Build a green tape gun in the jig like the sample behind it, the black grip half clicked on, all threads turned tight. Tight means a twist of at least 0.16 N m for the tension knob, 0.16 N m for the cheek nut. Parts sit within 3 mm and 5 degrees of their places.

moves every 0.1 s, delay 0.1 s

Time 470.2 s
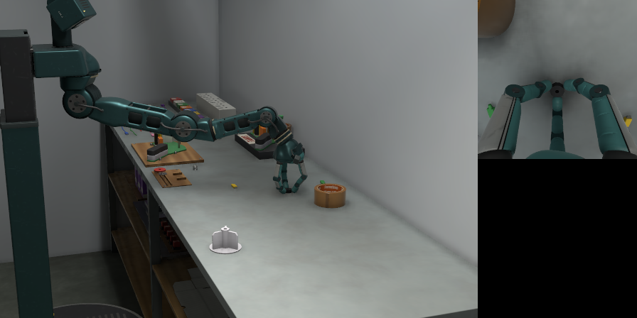C516 R540683792500600500404500529023t500482653i517510652m482510652e457634803

Rt500500499i496498500m500500501
Rt500503498i497498498m504498498
Rt500507496i492495495m509495495
Rt500511495i488493493m514492492
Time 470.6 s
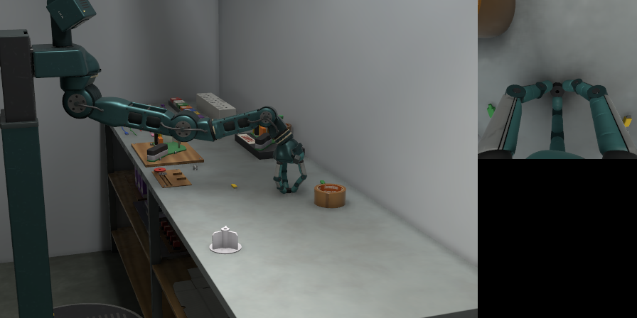C516 R540683792500600500404500529020t500482652i516509652m483510652e457634803

hold
Ri488493494
Rt500510496
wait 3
R500498500
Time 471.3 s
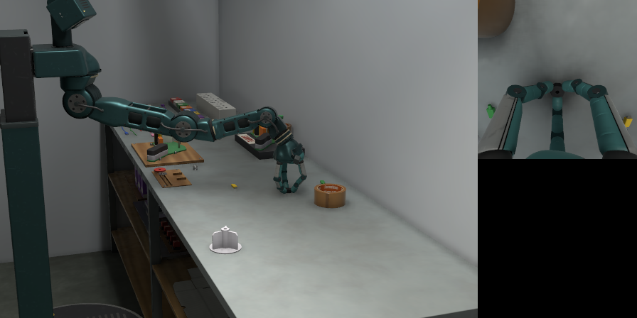C516 R540683792500600500404500529019t500483652i515509651m484509652e457634803

R500493500e500492500
R500488500e500486500
R500483500e500482500
R499481500e500481500
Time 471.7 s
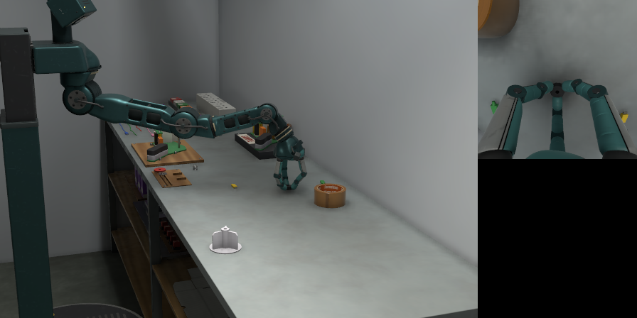C516 R539678792500600500404500529019t500483652i515509651m484509652e457629803

R500477500e500477500
R500474500e501475500
R500471500e501474500
R500471500e501474500
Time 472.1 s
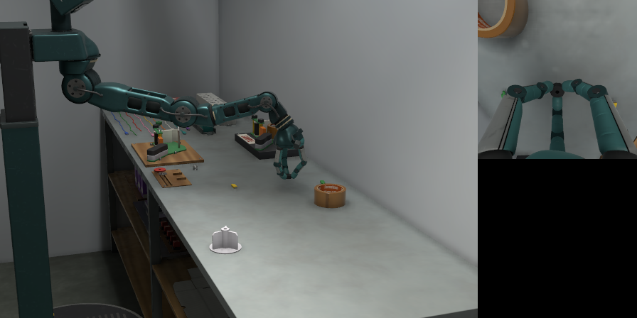C516 R539668792500600500404500529019t500483652i515509651m484509652e457619803

R500473500e501475500
R500477500e500477500
R500478500e500477500
R500478500e500477501
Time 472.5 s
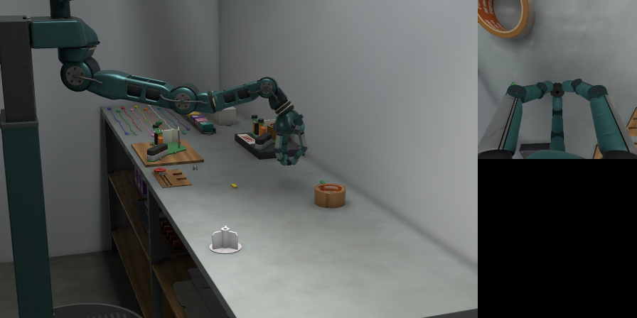C516 R539657792500600500404500529019t500483652i515509651m484509652e457609803

R500477500e500476501
R500477500e500476500
R500476500e500476500
R500476500e500476500
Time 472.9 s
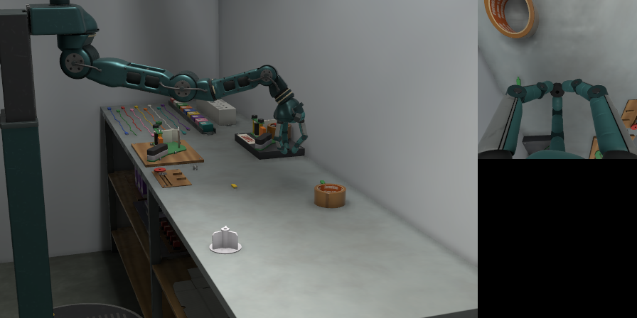C516 R540647792500600500404500529019t500483652i515509651m484509652e457599803

R500476500e500476501
R500476500e500477501
R500478500m512492494e500478501
R500478500e500478500
